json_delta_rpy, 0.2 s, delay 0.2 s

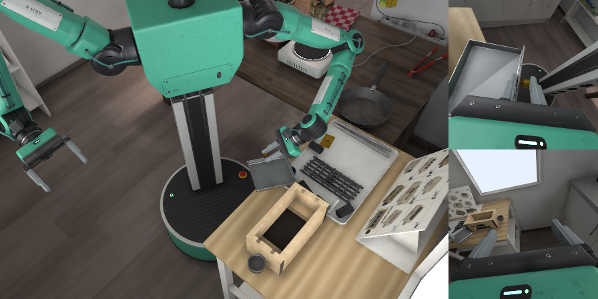R 392 -436 427, 78 49 -40, 53 -85 -1, 110. L 298 190 115, -14 -76 -64, -99 5 16, 26. Base. Camera 1096 -146 1242, -61 13 -78, 29 96 -6

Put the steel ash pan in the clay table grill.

{"left": {"position": {"x": 11.5, "y": -44.8, "z": -6.6}, "rotation": {"roll": 0.6, "pitch": 1.1, "yaw": 7.7}, "grip": 0.00}}
